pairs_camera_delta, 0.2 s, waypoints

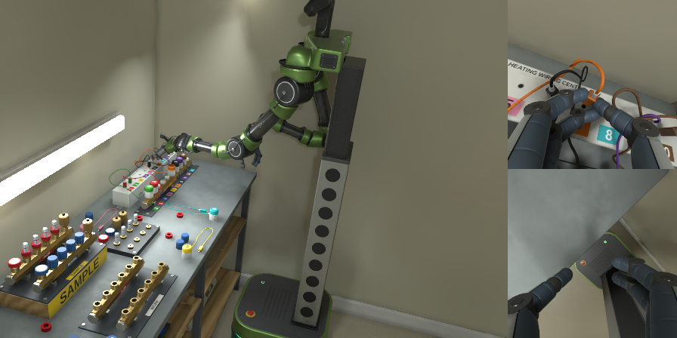R -23 -25 2401, -11 90 42, 80 -16 57, 49, tips 0 -34 145, 12 33 146, -12 32 147. L -494 -69 2436, -80 44 41, 9 -59 80, 0, tips 0 8 145, 12 -13 146, -12 3 142. Base. Camera 1119, 10 -90 -41

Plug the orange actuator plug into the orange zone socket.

R: position x=+0 y=+0 z=+0 grip=+1 thumb thumb_x=+0 thumb_y=+0 thumb_z=+0 index index_x=+0 index_y=+0 index_z=+0 middle middle_x=+0 middle_y=+0 middle_z=+0 | L: position x=+1 y=+4 z=+0 rotation rx=+2.4 ry=+0.8 rz=-1.2 thumb thumb_x=+0 thumb_y=-12 thumb_z=-5 index index_x=+0 index_y=+22 index_z=-11 middle middle_x=+0 middle_y=+3 middle_z=-2 | base forward=+0 left=+0 turn_left=+0.0
